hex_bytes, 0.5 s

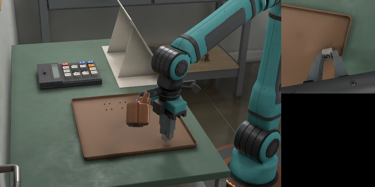R 92 745 1181, 0 100 0, 58 0 -82, 22. Base. Camera 791, 1 46 89, 100 -2 0

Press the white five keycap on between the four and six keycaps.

7F03A25AF80E7F758BFFF800800800
